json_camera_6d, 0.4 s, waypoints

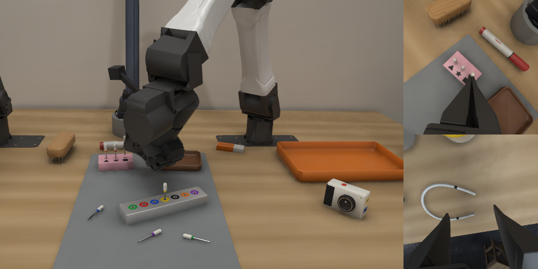R -410 19 505, -7 93 36, 99 4 10, 75. L -142 20 748, -46 59 66, 69 -23 68, 1. Camera 344, 5 -93 -36
{"right": {"position": [-0.410, 0.019, 0.505], "rotation": [-0.077, -0.364, 0.928, 0.995, 0.038, 0.097], "gripper": 0.075}, "left": {"position": [-0.142, 0.020, 0.748], "rotation": [-0.554, -0.773, 0.308, 0.695, -0.226, 0.683], "gripper": 0.001}}

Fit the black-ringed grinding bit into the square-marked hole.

{"right": {"position": [-0.410, 0.019, 0.505], "rotation": [-0.077, -0.364, 0.928, 0.994, 0.038, 0.098], "gripper": 0.075}, "left": {"position": [-0.142, 0.022, 0.749], "rotation": [-0.556, -0.774, 0.303, 0.691, -0.229, 0.685], "gripper": 0.000}}
